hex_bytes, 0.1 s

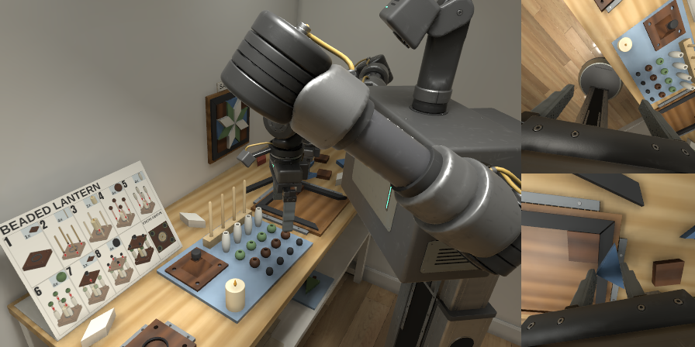R 202 704 1343, 0 100 0, 24 0 97, 40. L 58 446 677, 0 100 0, -12 0 99, 110. Base. Camera 779, 1 47 88, 100 -3 0

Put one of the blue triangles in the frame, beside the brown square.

7747578167F380490AB8E800800800800800800000800800800
